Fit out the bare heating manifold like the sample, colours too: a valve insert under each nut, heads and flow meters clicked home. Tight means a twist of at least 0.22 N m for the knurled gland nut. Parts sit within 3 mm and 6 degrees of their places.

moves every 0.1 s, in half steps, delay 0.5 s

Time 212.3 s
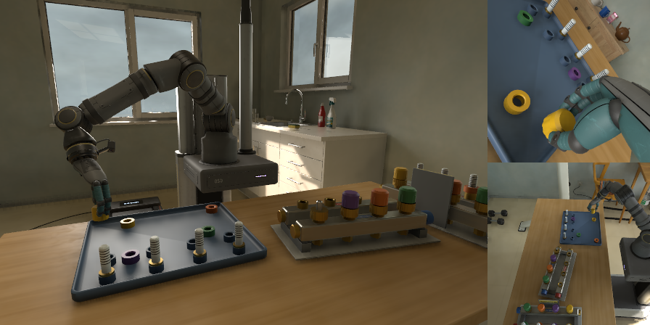C512 R418560404500600500566500424027t513519604i520558605m505559605e460480457

R570452493e554458516
R599442488500498500500
R619442485500496500500
R631448484
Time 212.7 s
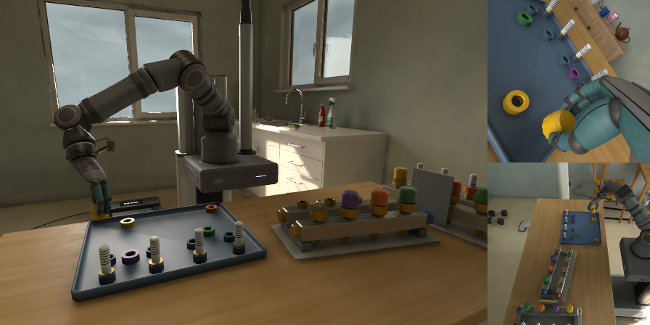C512 R418560404500600500566500424027t512519604i520557605m505559605e460480457

R635454484500496498500
R639460483500496498500
R639464483500496500500
R641468483500494500500e556468550
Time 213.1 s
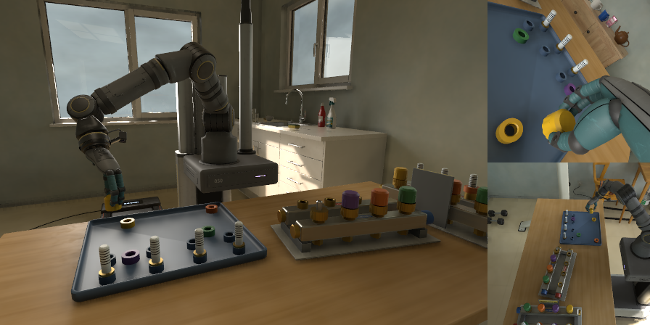C512 R431551402500600500566500425027t512519604i520557605m505559605e470472461

R641470485
R641472483500494498500
R643476483
R643478483500496498500
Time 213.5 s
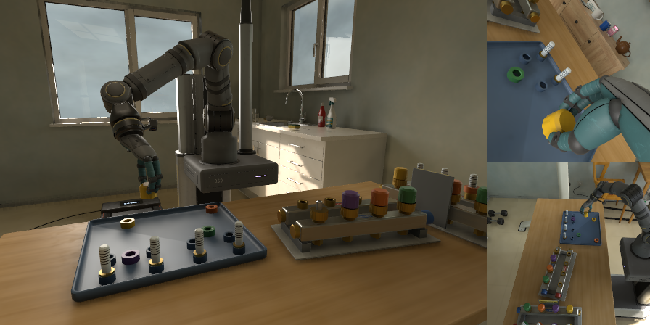C512 R453545399500600500568500426027t512519604i520557605m505559605e480464469

R643482483500496500500
R643484483500494500500t502518496
R643486483e545506511
R643490483500496500500
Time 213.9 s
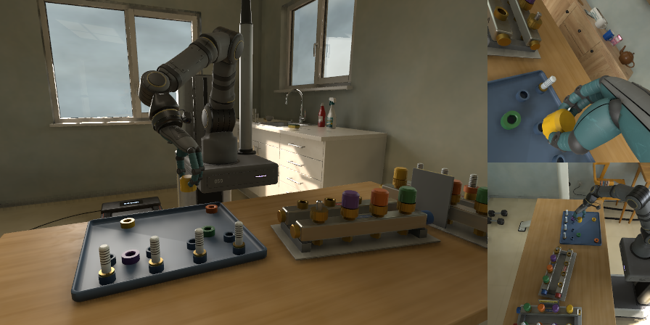C512 R476540397500600500570500428027t512519604i520557605m505559605e487460477

R645494483500496498500
R645498483500496498500
R641506483500496498500
R633514484500496500500
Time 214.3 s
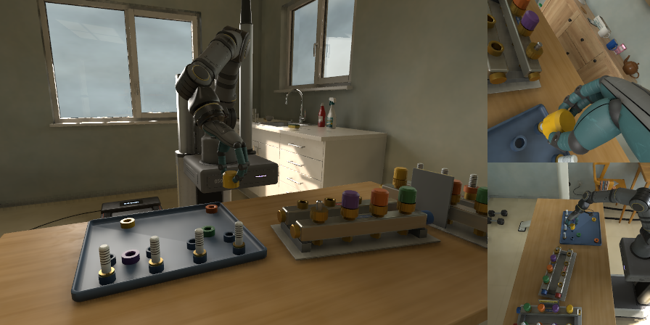C512 R496538395500600500571500430027t512519604i520557605m505559605e491459480

R611524486
R581532489
R550530495
hold
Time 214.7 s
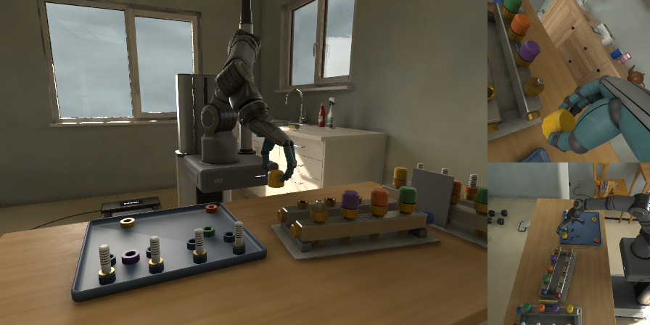C512 R520537392500600500573500431027t512518605i520557605m505559605e499461480

Rt503519495
hold
hold
hold
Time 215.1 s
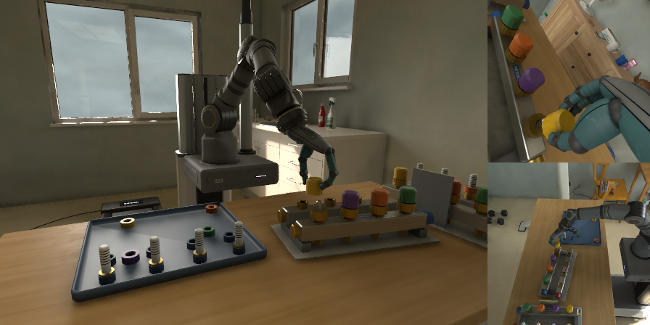C512 R537541390500600501574501432027t512518605i520557605m505559605e507466478

hold
hold
R498500498
hold
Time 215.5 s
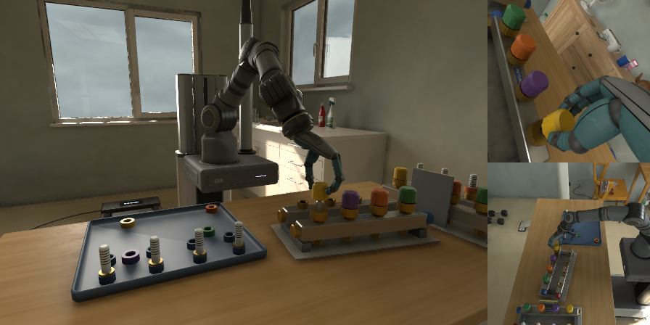C512 R539543390500600500574500432027t513518605i520557605m505558605e508468477

hold
hold
R498504500
R496510498
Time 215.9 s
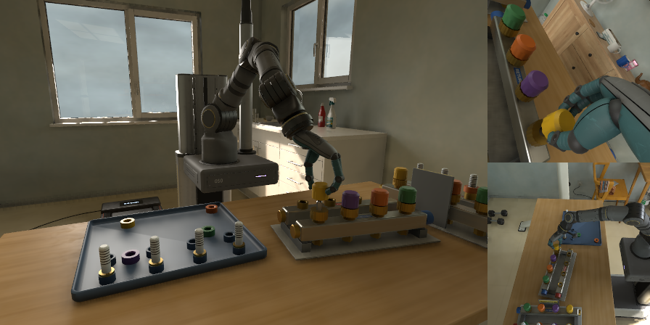C512 R539542390500600500574500432027t513518605i520557605m505558605e508468477

R496516498
R498520498
R500520500
R500518500e508508497
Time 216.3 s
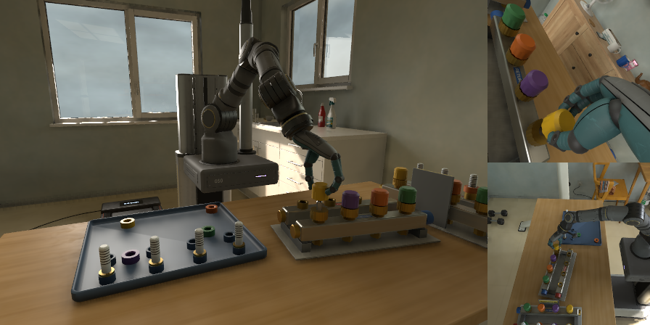C512 R539543390500600500574500432027t513518605i520557605m505558605e508468477

R498516500
R498514500
R498510500t501519495i498490498
hold
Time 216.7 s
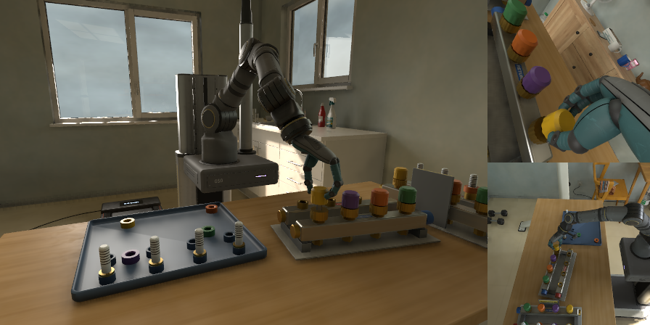C512 R539545389500600500574500432027t513518605i520557605m505558605e508468477

hold
hold
R498512498t502529490i498485495m500486495
R498520498t504541480i497478491m499480490
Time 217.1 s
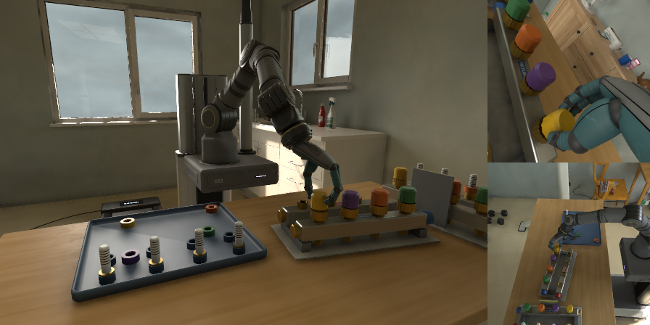C512 R539548390500600500574500432027t514518605i520557605m505558605e509470476

R498530498
R498540500t504542479i497477491m498479490
R498540498t505542479i497478492m499479491
R496538498
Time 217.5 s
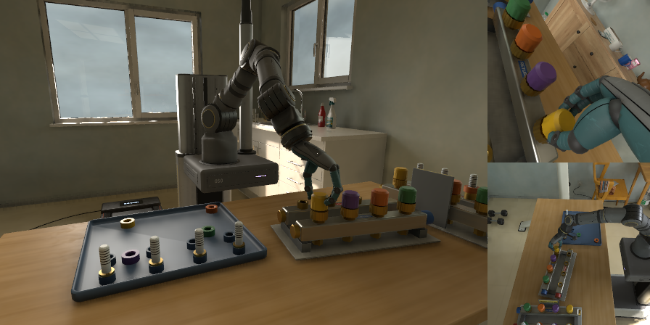C512 R539548390500600500574500432027t513519605i520557606m505558605e509470476

hold
hold
hold
R500518502
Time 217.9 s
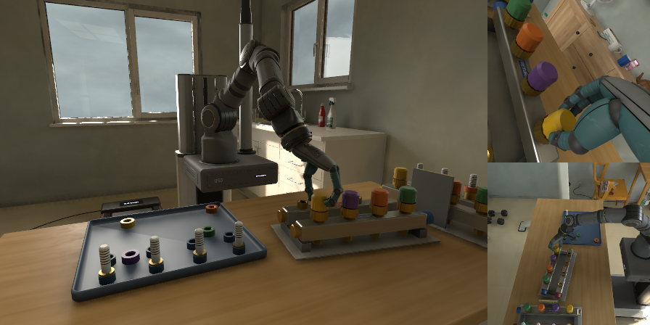C512 R539549390501600499574499432025t512519604i520557605m503557604e509470475

R500506502
R500498502
R500494502
R500494502
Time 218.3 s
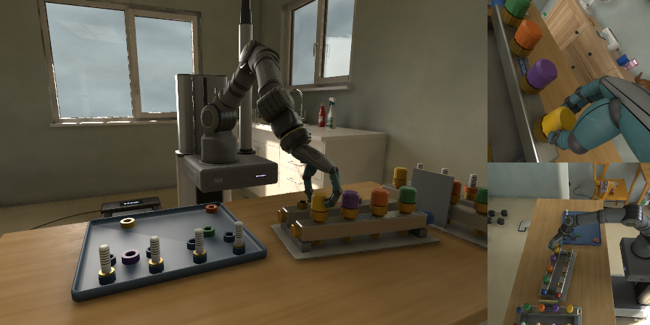C512 R539549389501600498573498432026t514519604i519557605m507558604e509470475

hold
hold
hold
R500494502t502523493i499488497m498489496
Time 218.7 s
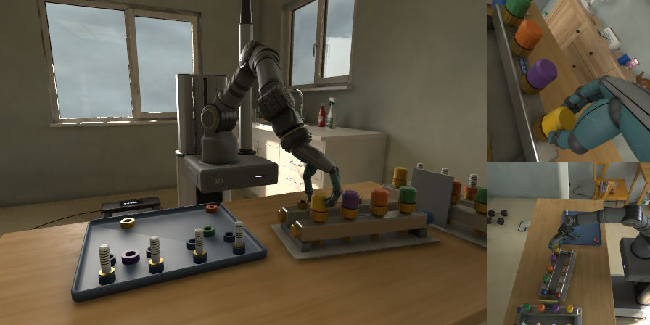C512 R538549389500600499574500432026t514519604i519558605m507558605e509470475

R498488502t501500500i500499500m500499500
R496464500500498500500t500499500i500501500m500501500
R484442498500494500500t500499500i499502500m501502500
R449432491500488500500t500499500i499502500m501502500
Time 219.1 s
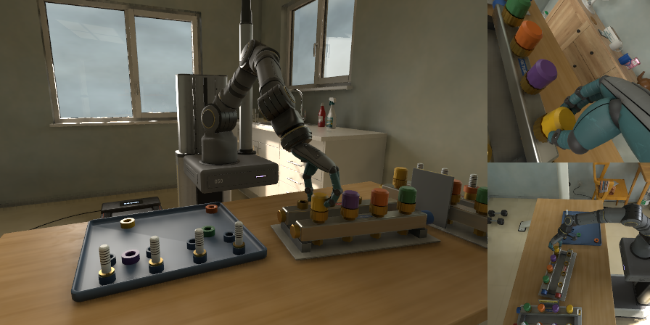C512 R538549389500600500574500432026t514519604i519558606m507558605e509470476

R410444483500480500500t500496500i500503500m500503500e462486486
R377470477500474500500t500493500i500508500m499508500e454498469
R363494474500468500500t499494500i501506500m499506500e451510453
R361518474500466500500t499497500e450522441
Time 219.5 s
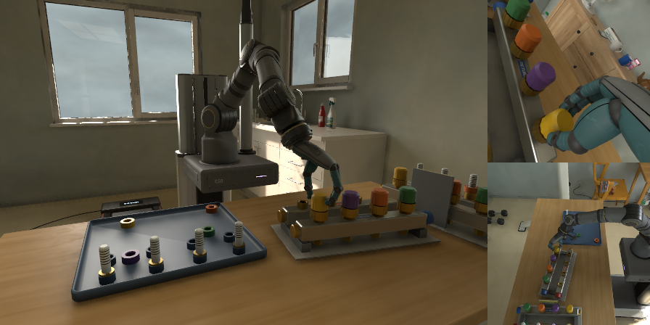C512 R539546389500600500574500433030t514517605i520560606m507560606e508469476

R365536476500466500500m499501500e449534433
R383558478502468500500e455544432
R404574482502472500500e459552436
R434576489500478500500e470548449
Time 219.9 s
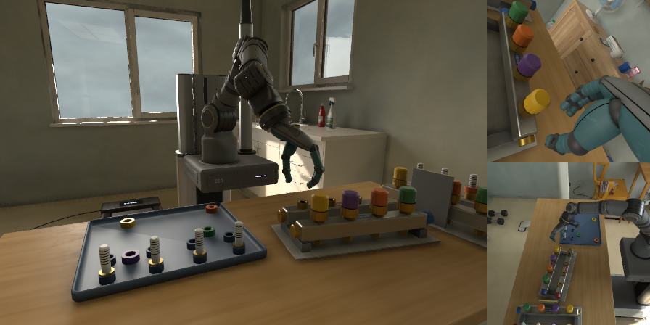C512 R522538386500600500582500443041t513512605i519566606m506566606e501467473

R463568494500486500500e482538464
R484544498500492500500e492524479
hold
hold
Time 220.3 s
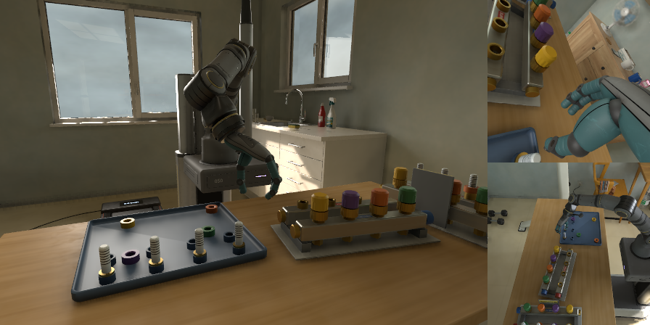C512 R502546383500600500591500459043t513511605i520567606m505567606e494473463

hold
hold
hold
R500500500
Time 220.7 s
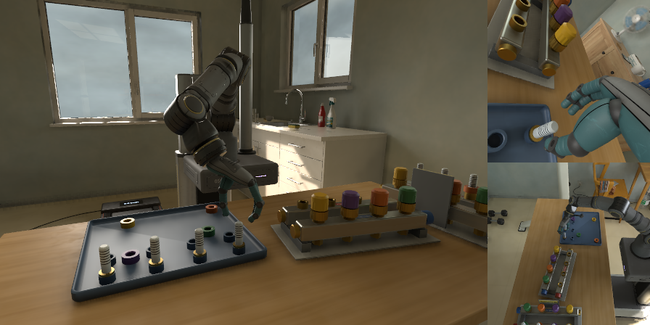C512 R498554382500600500594500465043t513511605i520567606m505567606e491478458

hold
hold
R500532500t500506500i500493500m500495500
R500560500
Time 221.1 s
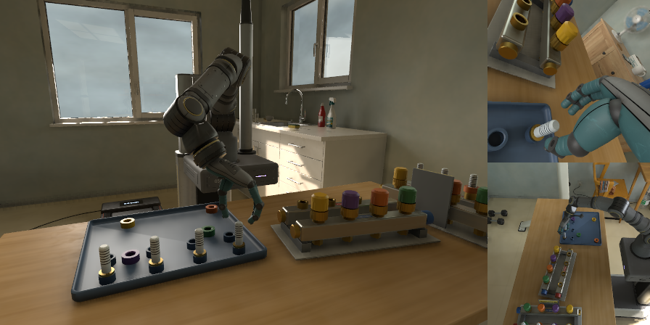C512 R498555382500600500594500465043t513511605i520567606m505567606e491478458

R500576500m500495500
R500566500t500505500i500492500m500494500
R500542500t500505500i500493500m500494500
Ri500492500m500494500
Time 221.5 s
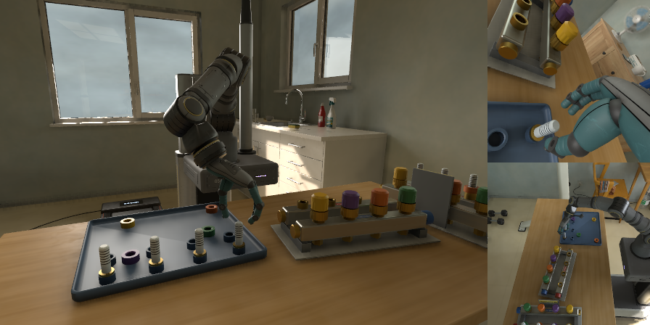C512 R498555382500600500594500465043t513511605i520567606m505567606e491478458

Rt500505500i500492500m500494500
Rt500505500i500492500m500494500
Rt500505500i500492499m500494500
Rt500506500i500492499m500494500
